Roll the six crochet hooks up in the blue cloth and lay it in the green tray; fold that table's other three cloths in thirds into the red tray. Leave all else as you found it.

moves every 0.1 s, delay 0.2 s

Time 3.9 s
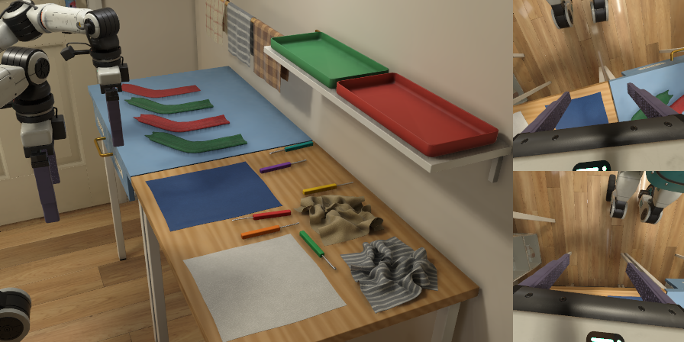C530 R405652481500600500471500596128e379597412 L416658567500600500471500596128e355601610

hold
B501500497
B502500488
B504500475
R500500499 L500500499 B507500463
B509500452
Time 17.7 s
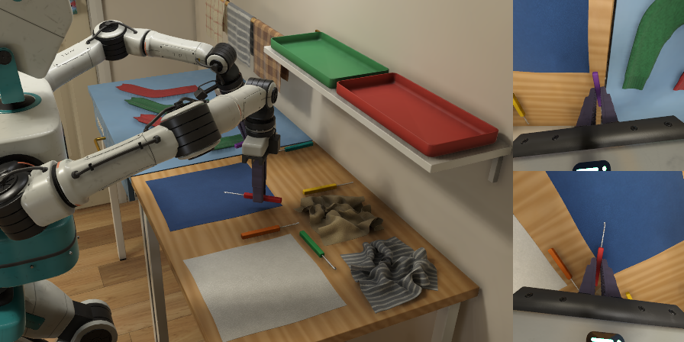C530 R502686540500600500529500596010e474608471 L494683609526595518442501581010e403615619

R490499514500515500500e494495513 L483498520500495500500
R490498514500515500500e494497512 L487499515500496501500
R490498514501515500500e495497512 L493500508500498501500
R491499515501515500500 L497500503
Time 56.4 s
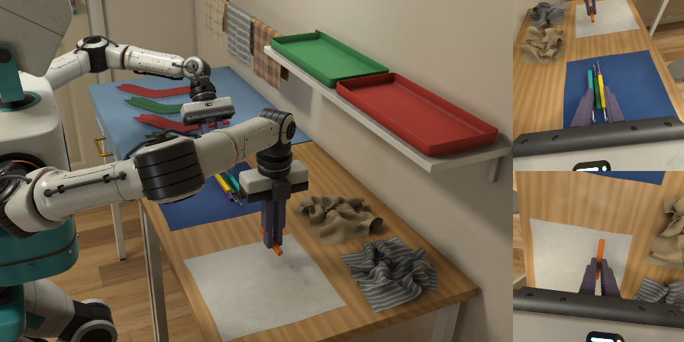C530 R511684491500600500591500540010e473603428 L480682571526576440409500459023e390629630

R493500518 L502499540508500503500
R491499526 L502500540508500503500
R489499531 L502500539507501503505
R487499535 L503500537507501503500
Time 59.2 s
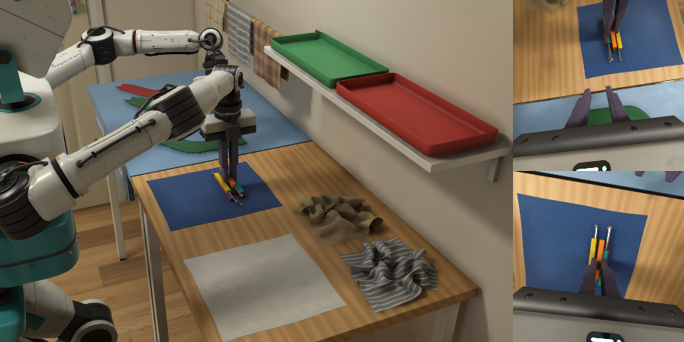C530 R484688563500600500591500540010e466610490 L481681606516591461408500461034e395622626

hold
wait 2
R499501499500500500509
hold
hold
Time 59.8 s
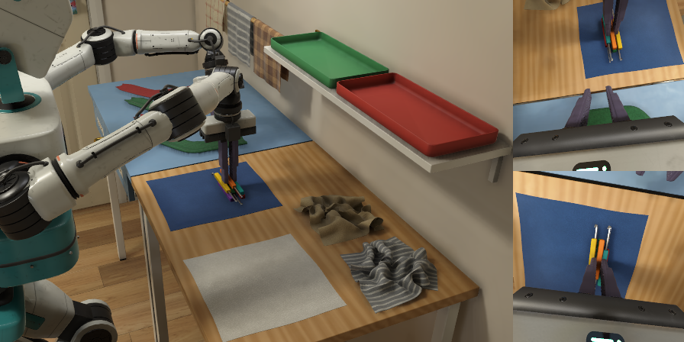C530 R484689563500600500591500540010e466610490 L481681606516591461408500461034e395622626

hold
hold
hold
hold
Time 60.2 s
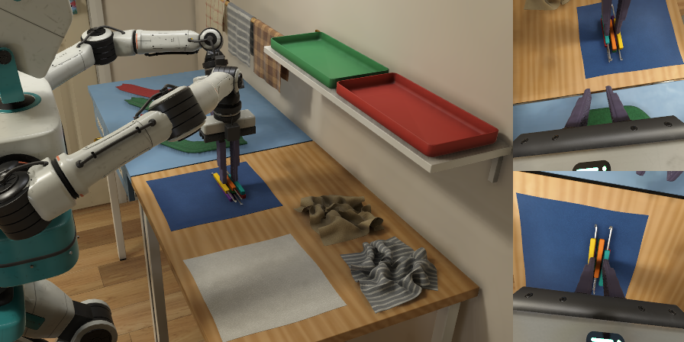C530 R484688562500600500591500540019e466610490 L481681606516591461408500461034e395622626

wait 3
R500501500500500500503
R501495499
R502489498500500500505
R502485497
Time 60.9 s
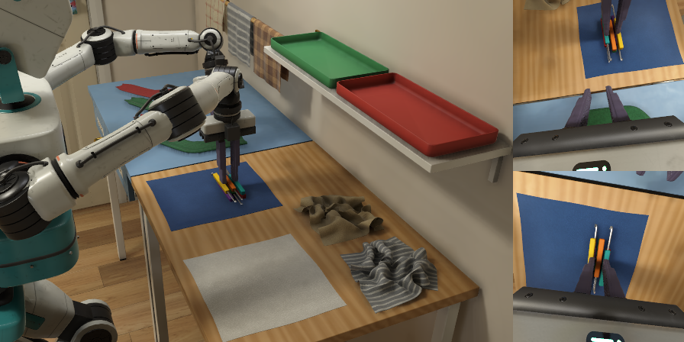C530 R484688562500600500592500540021e466609490 L481681606516591461408500461034e395622626

R504485496
R509491493
R515499489500500500504e503498493 L501501500501500501500
R520502486 L503502497506499502500
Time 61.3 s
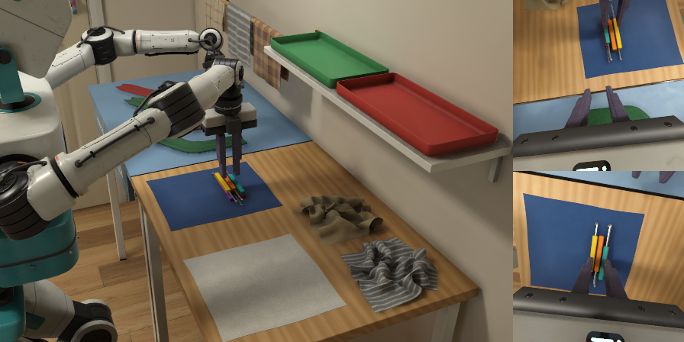C530 R486682561500600500591500540024e467607488 L481681606516591461408500461034e395622626

R522502484 L505503492511499504500
R524502482 L506504488513500505500
R526503482500500501504 L507505487513500506500
R525503483 L508506486513500506500
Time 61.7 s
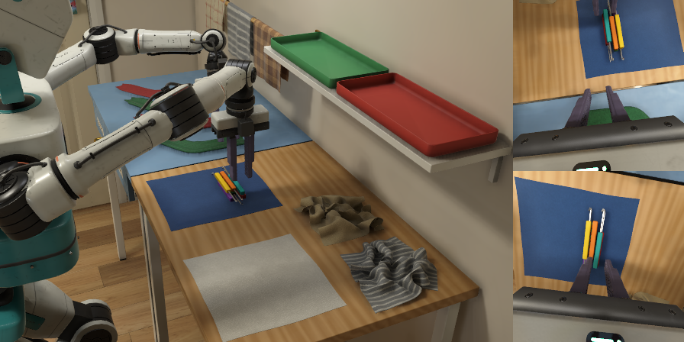C530 R495683554500600500591500541028e470608483 L483682604513595472408500460034e400619622

R524503483 L509506486513500505500
R521503486 L508507487513500505500
R517504489 L507507489512500505500
R512506493 L506508493507500503500
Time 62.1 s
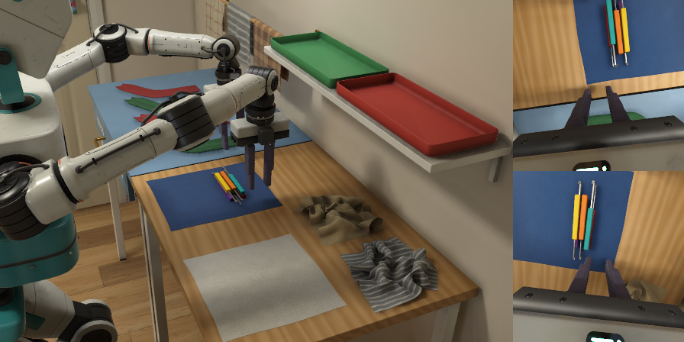C530 R506684547499600500591501540032e472611480 L486684598504600491408500460034e411616612

R507509496500500499503 L503509496
R504511498 L502510497
R503512498 L503510496
R503511498 L503508497
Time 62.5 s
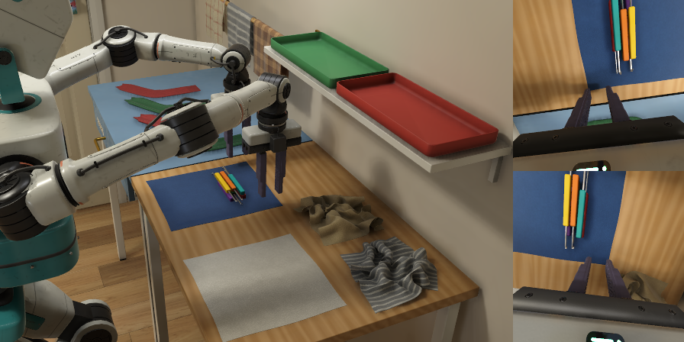C530 R510687544500600500591500541032e473613479 L488688595500600500409500460034e415617608

R502509499 L502507499
hold
hold
R500500500
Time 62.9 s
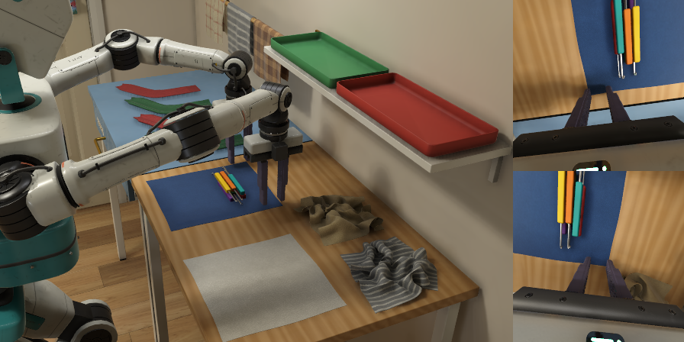C530 R511692544500600500591500541035e474615479 L489692594500600500408500460034e416619607

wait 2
R500501500 L500501499
R500502500 L500502499
R500503500 L500504500
R500504500 L500504500
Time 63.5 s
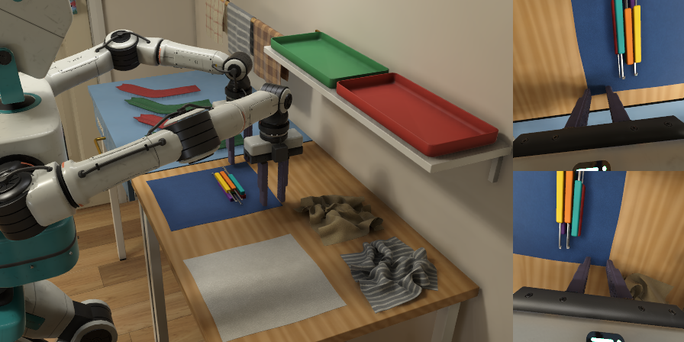C530 R511692544500600500591500540035e474615479 L490692594500600500408500460034e416619607

R500503500499501500500 L500503500
R500502501 L500503499
R500502501500500500500
R500501500
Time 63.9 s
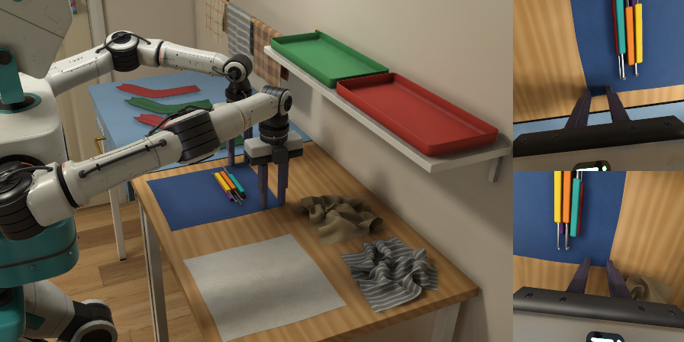C530 R511693544500600499592500540035e474616480 L489694594500600500408500460034e416620607

hold
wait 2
R500501500
R500503500 L500502500
R500504500
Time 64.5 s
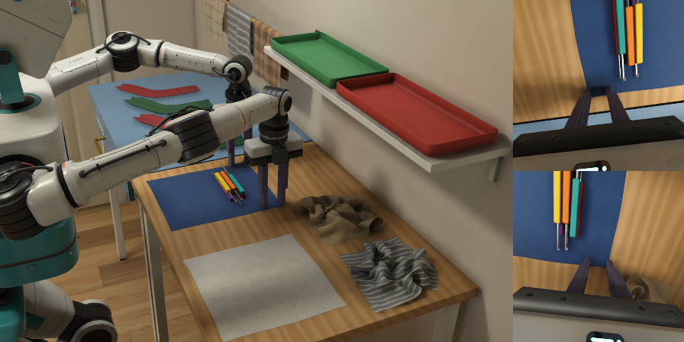C530 R511694544500600500592500540035e474616480 L489694594500600500408500460034e416620607

R500504500 L500502501501499500500
R500505500500500500497 L500502501
L500503500500500500500
hold
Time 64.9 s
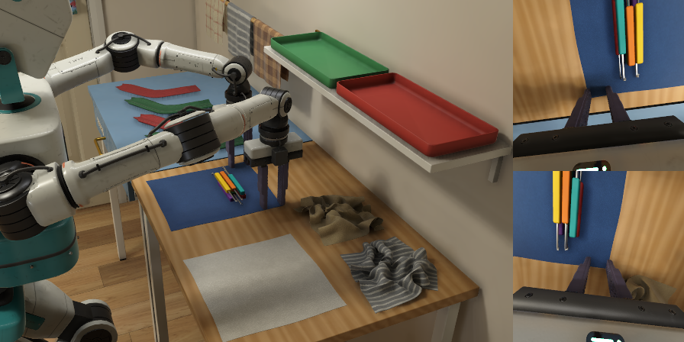C530 R511694544500600500592500540035e474617480 L489694594500600500409500459034e416620607

R500505500500500500497 L500503500500500500496
hold
R500504500 L500504500
hold
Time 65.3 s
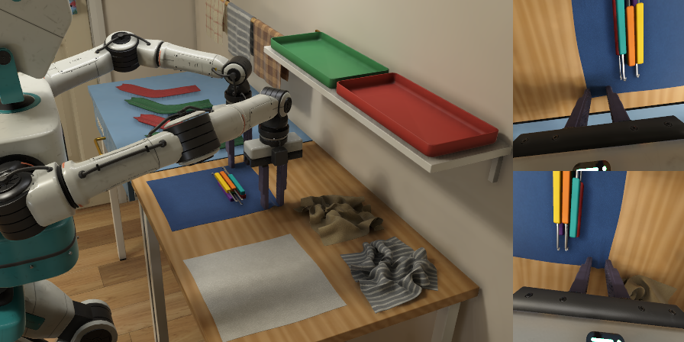C530 R511694544500600500592500540029e474617480 L489694594500600500409500459034e416620607

R500504500500500500497 L500503500500500500496
R499505500
R499505500500500500496 L500503500500500500497
R499504499 L499503500
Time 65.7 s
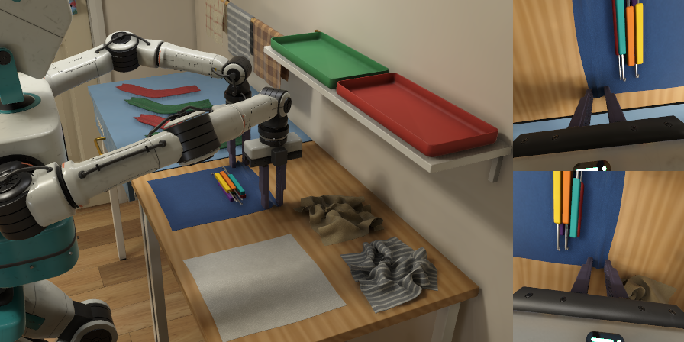C530 R511694544500600500592500540026e474617479 L489694594500600500409500459026e416620608

R499504499500500500497 L499504500500500500496
R498504499 L498503500
R498505499500500501496 L498503500500500500496
R498505499
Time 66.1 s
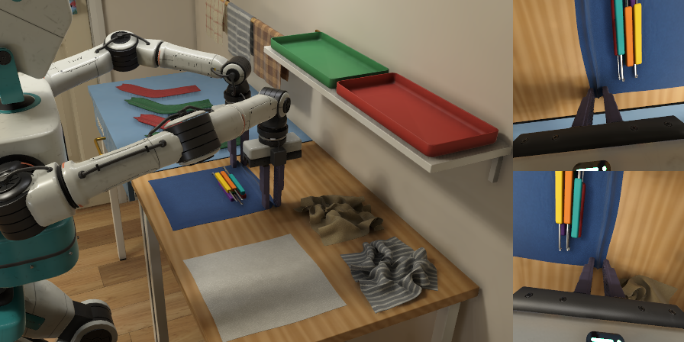C530 R511694544500600500592500540019e474616479 L489694593501600500409501459019e415619608

R498504499500500500496 L498504500500500501496
R497505499
R498505499499500500497 L498503500500500501497
R498504499 L498504499
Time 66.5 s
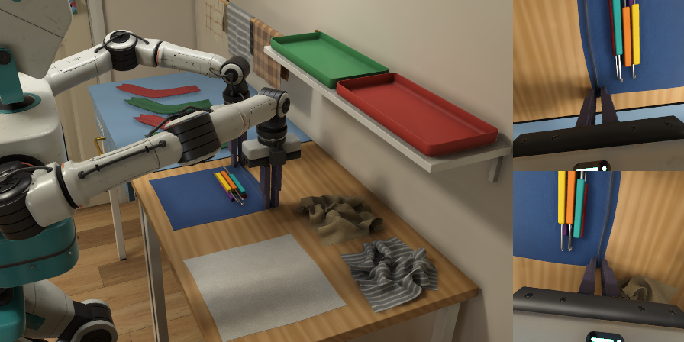C530 R510694543500600500592500540011e475616478 L488694593500600500409500459011e415619608

R498505500500500501497 L498504500500500500497
hold
R498505499 L498504500
R497505499 L498504500
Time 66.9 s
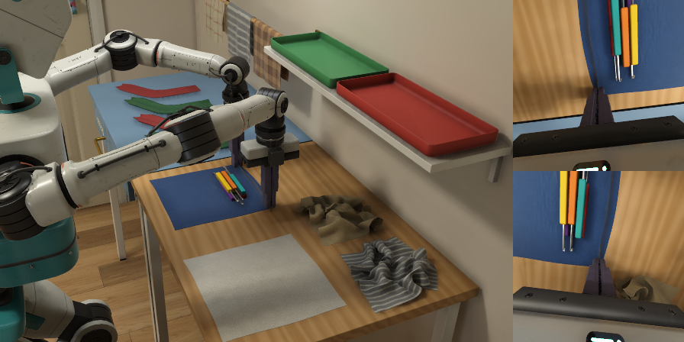C530 R509694543500600500592500539002e475616478 L488694593501600500409501459002e414619609

R498505499499499500497 L498504500500500501497
hold
L499505500
R499505500500500501504 L499505500500500501504
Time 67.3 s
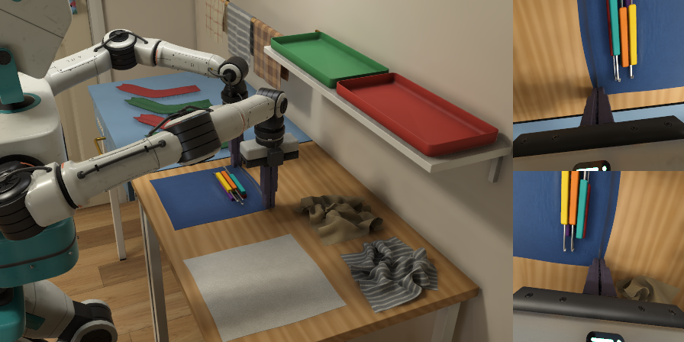C530 R509694543500600500592500540001e475615477 L487694593501600500409501459002e414619609

hold
hold
R499506499
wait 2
R498503499500500498500 L498502500501501498500
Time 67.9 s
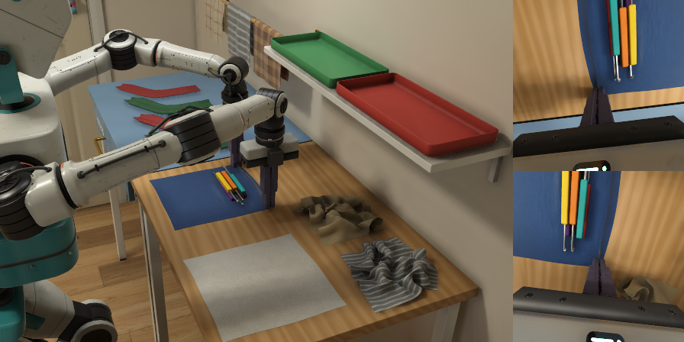C530 R509694543500600500592500540002e475615477 L487694593500600500409501459002e414619609

R497500499501500496500 L497500499502501496500
R497497499502500495500 L496496499502500495500
R497493499503500494500 L496493499502500495500
R497490498503500494500 L496491499502501495500
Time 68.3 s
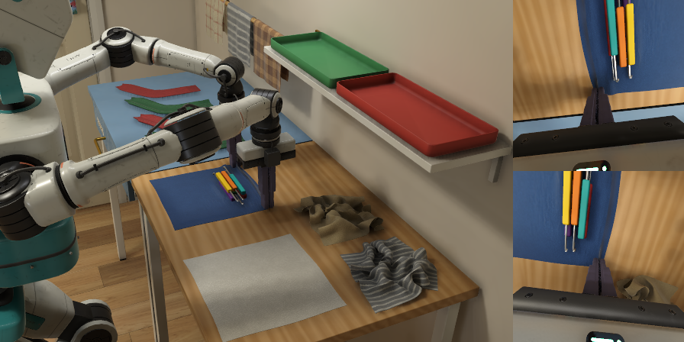C530 R508694543505600502591494540002e475612474 L486693592506600503409506460002e411617612

R496491498502500495500 L496491498502501494500
R496493498502500493500 L496493498503500493500
R494494498503500491500 L494494498504500492500
R493494497504500490500 L493494497504500491500
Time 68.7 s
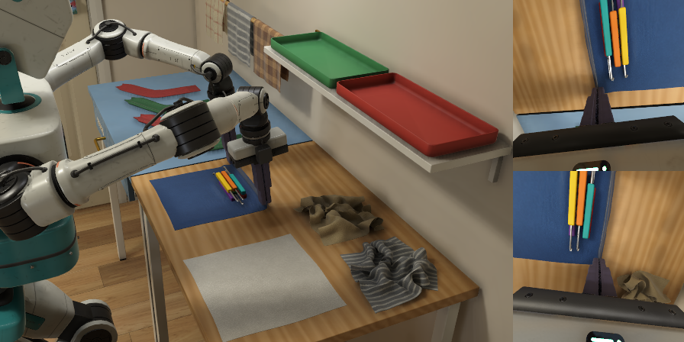C530 R506690542515599506590484540002e474606468 L485690592515599507410516461002e406613616

R493495497504500491500 L493495497504500490500
R493496497504500491500 L493496497504500490500
R493496497504500491500 L493497497504500491500
R493498496504500490500 L493499497504500491500
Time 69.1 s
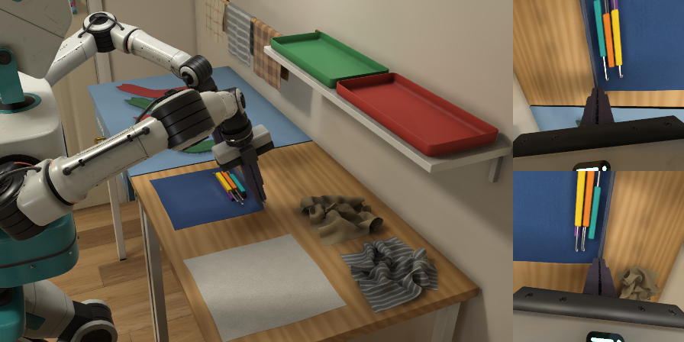C530 R503688541530595512587468538002e472599462 L482687590530595513413533462002e399610620

R493500497504500490500 L493500497504500491500
R492501497504500491500 L492501497503500491500
R493501497504500491500 L493501497504500490500e491497505
R493502497504500491500e500500497 L493501498504500490500e493497503
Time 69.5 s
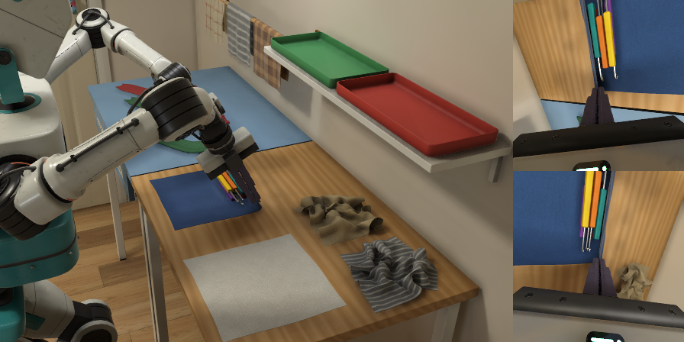C530 R500687539543588519581453535002e470593460 L478687589543588519419547465002e394609623

R493502497503500490500e502503499 L493501498504500491500
R494503497503500491500e500501503 L494503498504500492500
R494503497503500491500e499498505 L494503498504500492500
R495504497503500492500e500500507 L494504498504500492500
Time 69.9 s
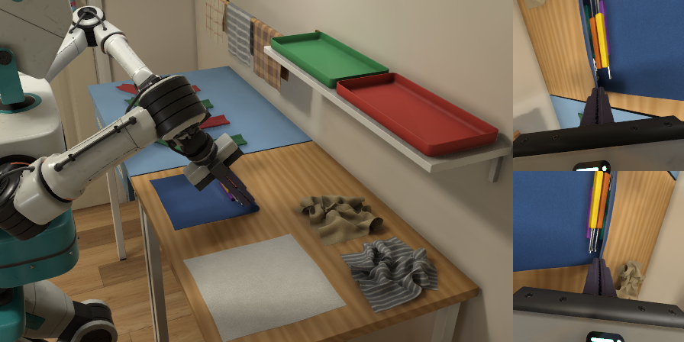C530 R497688538555580524573440532002e469593460 L475688588555580524427560468002e391609625

R495504497504500492500e500502508 L494504498503500491500
R495504497504500492500e500504509 L495504498503500491500
R496503498503500492500e501506510 L496503499503500493500
L498502499502500496500
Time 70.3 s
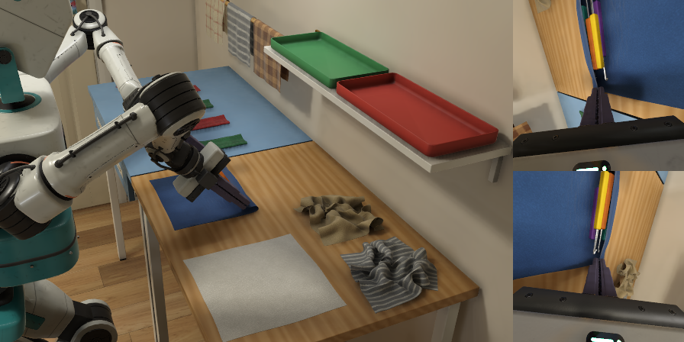C530 R495690537565570529564429529002e469593463 L473689587565570528435571472002e392612626

hold
hold
R500500500
hold
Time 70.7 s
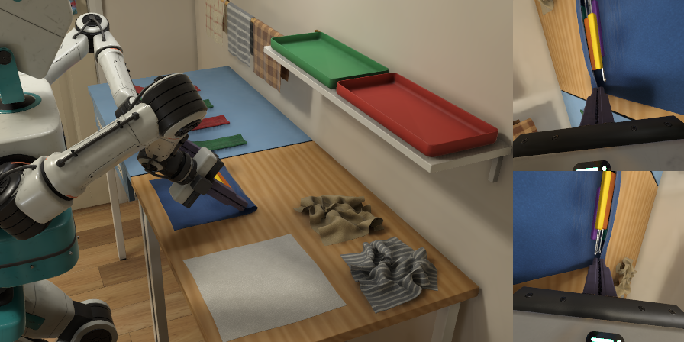C530 R494690537567568530562426528002e470594464 L472690586568568529438574473002e392613626

hold
R499500499500501499500 L499499500501499499500
R497499498 L497499499
R496498498 L496499498
R496498498 L496498498
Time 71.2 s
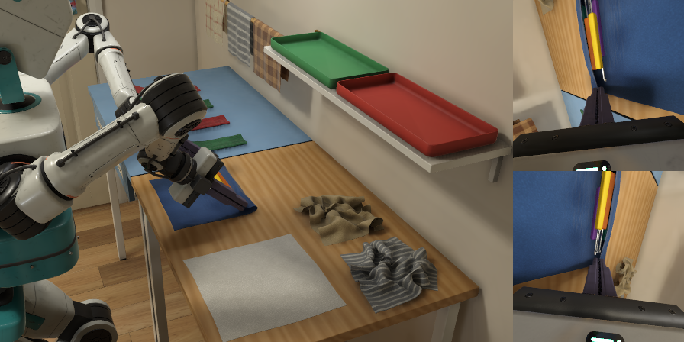C530 R494690536568567529561426527002e469594465 L472689586568567530439574473002e393613626

R497498498501500499500 L497498499
R498497499501500499510 L497498499500499500510
R500497500500500500509 L499497500500499500509
R502496500500500500519 L502496501500500500519
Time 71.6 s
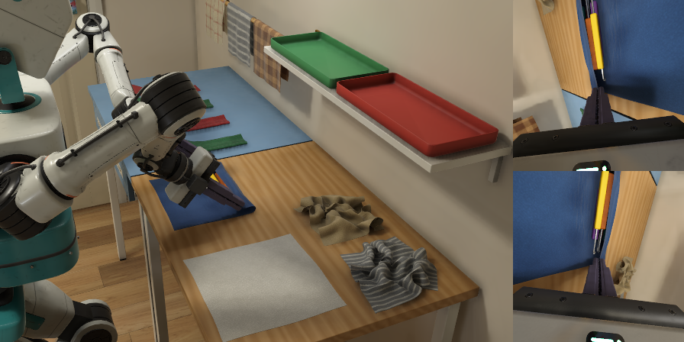C530 R492689536569566530561425526002e469594464 L471689585568567530439574473002e393613625

R503496501 L504495501
R504496502500500500522 L504495501500500500520
R504496502 L504496502
R503496502 L504497502
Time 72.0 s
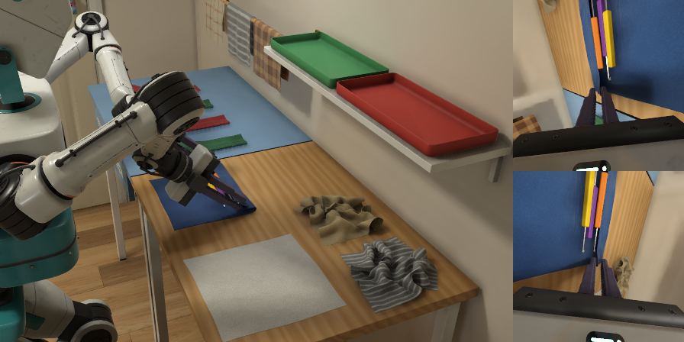C530 R493687536569566530561425526029e469593463 L471687586568567530439574473029e392612625

L502498501
hold
hold
hold
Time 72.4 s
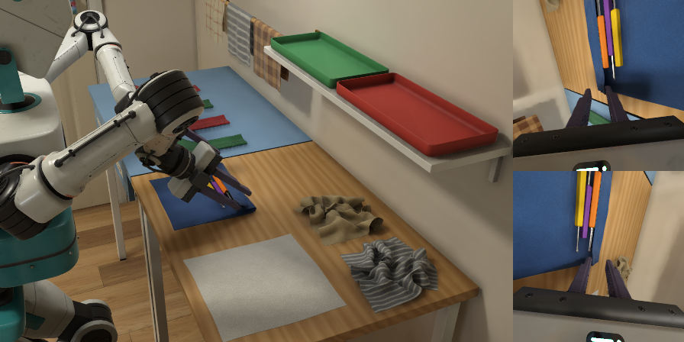C530 R494686537569566530561425526032e469592463 L473686586568567531439574473032e392611625

R497498498499500501500 L497498499
R494495497 L494496497499500501500
R492493497500500501500 L492493496499500502500
R491493496499500502500 L491492496
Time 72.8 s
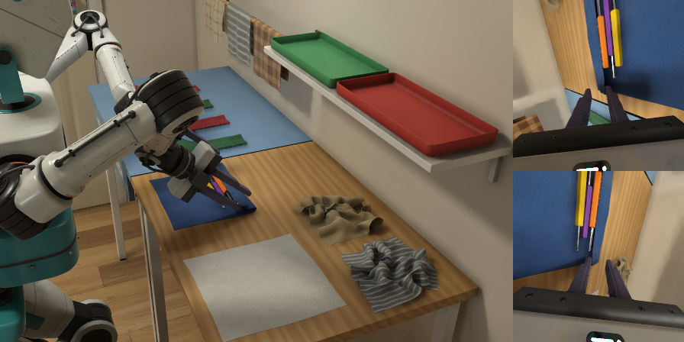C530 R493685536568567529561426527032e468591462 L472685586568567530439574473032e391611626

R490492496499500502500 L490492496500500502500
R489492496499500502500 L489492496499500502500e494490499
R489492496 L490492495499500502500
R490492496499500502500e494491496 L490492495
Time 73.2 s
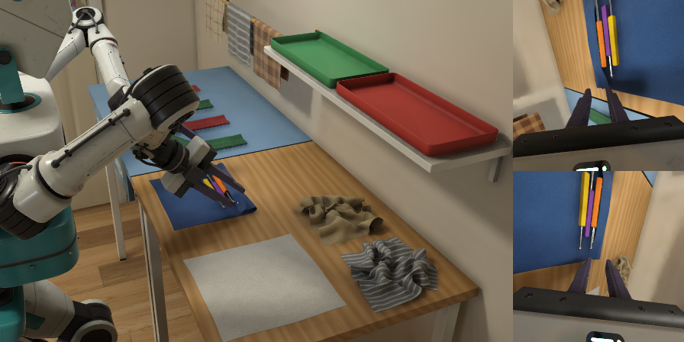C530 R489682534566569529563428528032e466588460 L467682584566569530437572472032e389607626

R492493496e494492496 L492493496499500502500
R494495497500500501500e496494496 L493495498
R496498499500500501500
R499499500
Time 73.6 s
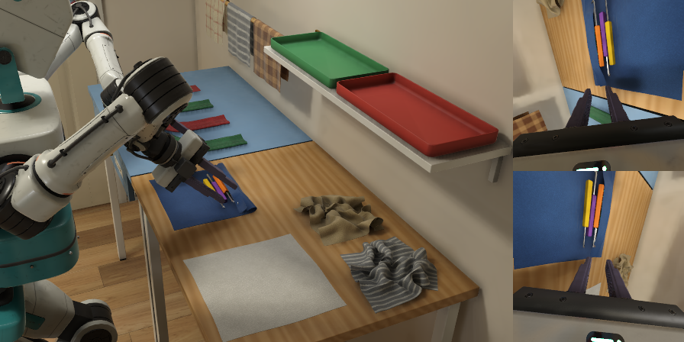C530 R485678532565571528565429528032e464585458 L463678582564571528435570471032e387605625

hold
hold
R497501496497500505500 L501500499498500505511
R492503493495500511500 L503501498497500509520
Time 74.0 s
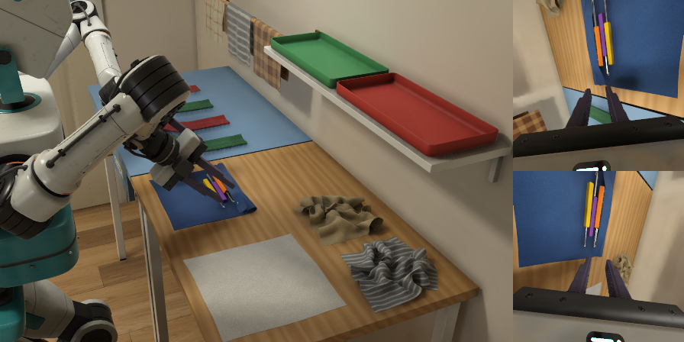C530 R485678532564571528565430528032e464585458 L463678582564571528435570471032e387605625

R488503490495500513500 L504500497496500510500
R486504488495500512500 L504501498495500510530
R485505487495500512500 L505501498495500510500
R483505487495500513500 L505501497496500510522
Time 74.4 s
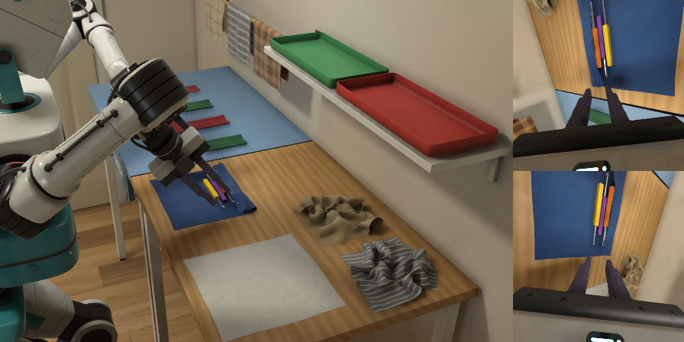C530 R480679528551583522576444533032e464585451 L464678581553582524425558467049e387603625

R483505486495500513500 L506501496496500510500
R483506486495500512500 L506501497496501510509
R484506488494500512500e503505493 L506501497496500510500
R486506491494500512500e504505496 L506501495496500510500
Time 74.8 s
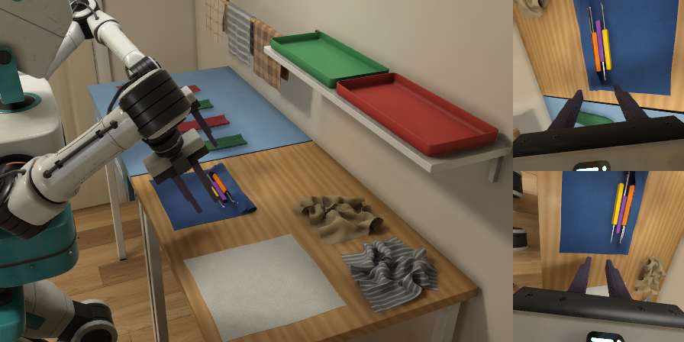C530 R472682522534593515585463537032e466587446 L467679580539590518417543464080e391603622

R488507495496500511500e505506501 L507502491496500509500
R489509499496500509500e506507505 L509503487496500508503
R489510502496500508500e506508509 L511503484496500508500
R489510504497500508500 L512503482497500508500
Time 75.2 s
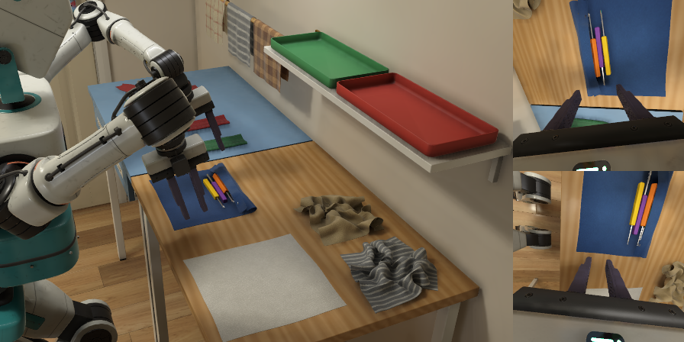C530 R467685519519598508590480539032e468590446 L470680576526596512412528461083e398604618

R490510504497500507500 L512503480497500508500
R490509504497500507500 L512504479497500508504
R492508504497500508500 L512505480496500507500
R494507503497500508500 L511505481496500507500
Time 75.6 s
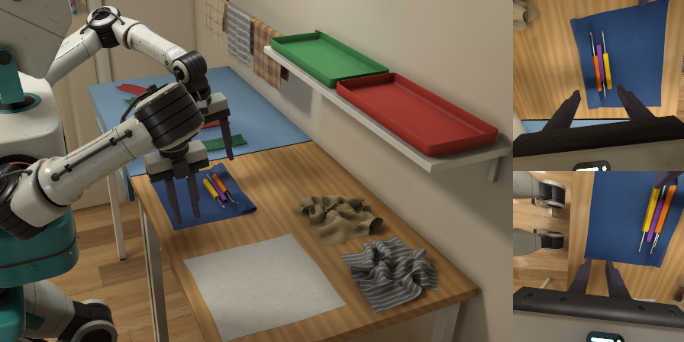C530 R462689521507600503591492540032e470593451 L476681567513599506409514460087e409606610

R496504502 L509504484497500508500
L507505488497500508500
R500500500500500500500 L504507494
L501508499
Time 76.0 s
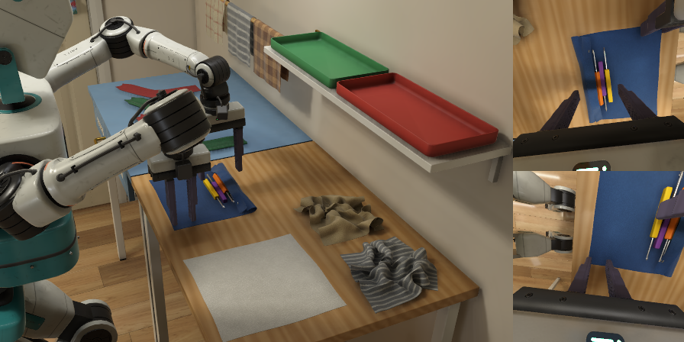C530 R460691522500600500592500540032e472596453 L480683560500600501408500460087e417610601

L500509500
L500510500
L500511500e501502500
L500511500e501502500
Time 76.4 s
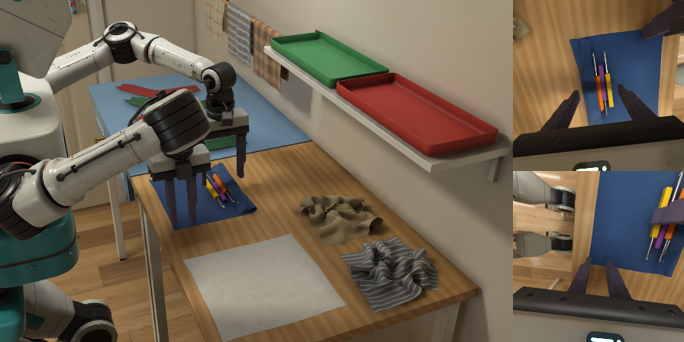C530 R460691522500600499592500540032e472596453 L480687560500600500408500460087e418612601

L500510500e501503500
R500500500 L500510500
L500508500
L500506500
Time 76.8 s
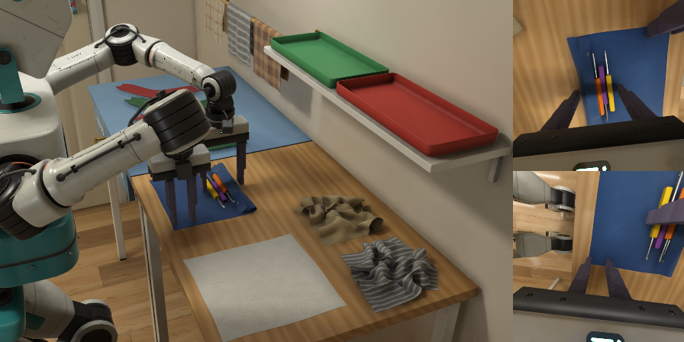C530 R460691522500600499592500540032e472596453 L480692560500600500409500460087e419614601

hold
L500501500
hold
hold
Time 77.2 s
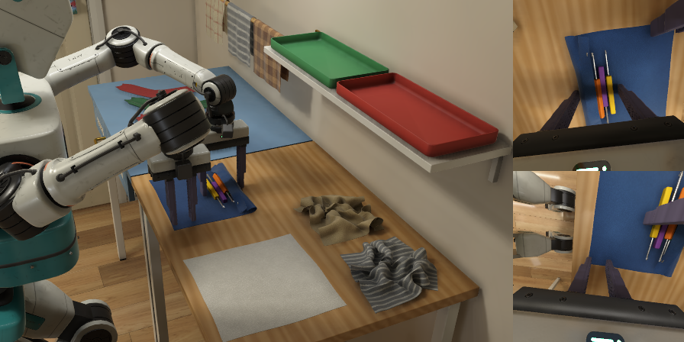C530 R460691522500600499592500540032e472596453 L480694560500600501409500460087e419614601

L501500500500500500497
L501500501
L501500501
L502500501500500500497
L502500501
L502500501500500500497
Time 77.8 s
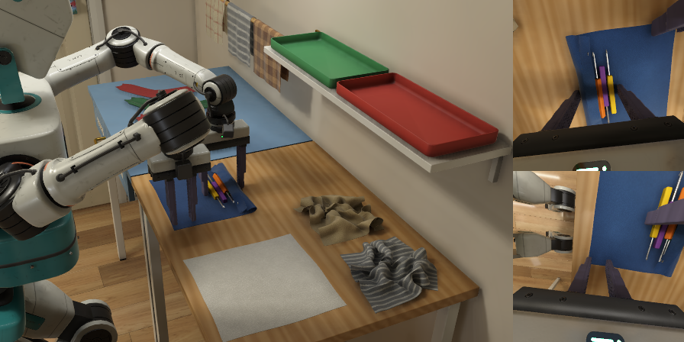C530 R460691522500600499592500540032e472596453 L481694560500600500408500460081e419615601

L502500501
L502500501500500500497
L503500501
L503500501500500500497
